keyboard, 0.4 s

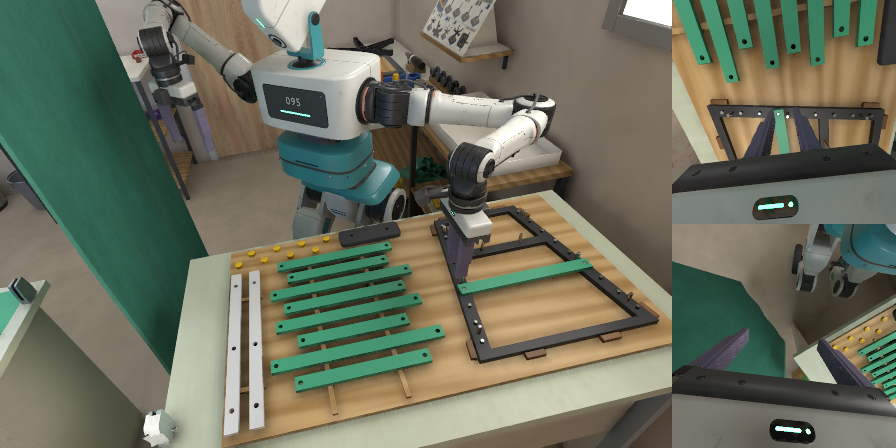R -447 458 956, 0 100 0, 84 0 -54, 128. L 205 624 579, 1 100 0, -18 0 98, 34. Base. Camera 724, -6 64 77, 100 10 0

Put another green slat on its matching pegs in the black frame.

L> a94 s5
